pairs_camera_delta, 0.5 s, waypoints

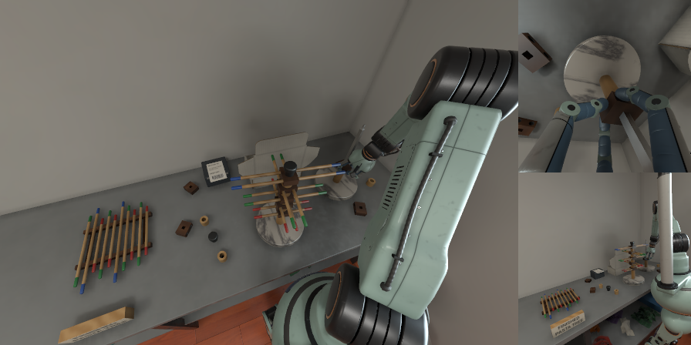R 387 -3 834, -10 42 90, -34 -87 37, 24, tips 0 -2 143, 25 12 146, -25 15 146. Base. Head -22 50. Camera 766, 0 -64 -77

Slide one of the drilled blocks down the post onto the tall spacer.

position x=+0 y=+0 z=+1 rotation rx=-0.1 ry=+0.1 rz=+0.0 grip=+46 thumb thumb_x=+0 thumb_y=-33 thumb_z=+3 index index_x=+15 index_y=+11 index_z=+1 middle middle_x=-14 middle_y=+8 middle_z=+1 | base forward=+0 left=+0 turn_left=+0.0
